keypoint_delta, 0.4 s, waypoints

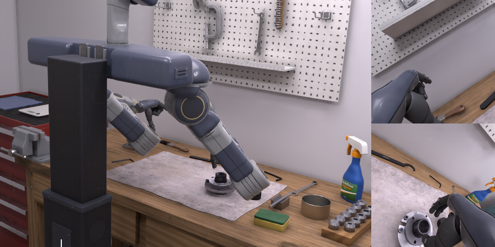R 152 566 1603, 0 100 0, 80 1 60, 47, tips 15 16 124, 23 78 126, 6 77 125, -10 40 66, -22 40 59. L -80 516 1980, 52 78 33, -55 61 -57, 69, tips 15 10 123, 15 -104 124, 6 -43 75, -10 -41 67, -21 -39 59. Base. Camera 677, 1 26 97, 100 -4 0

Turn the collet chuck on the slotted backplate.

R500534500528500483475499515t500499500i500500500m500500500l500500500 L500500500498502497503497502t500500500i500500500m500500500l500500500 B500500500
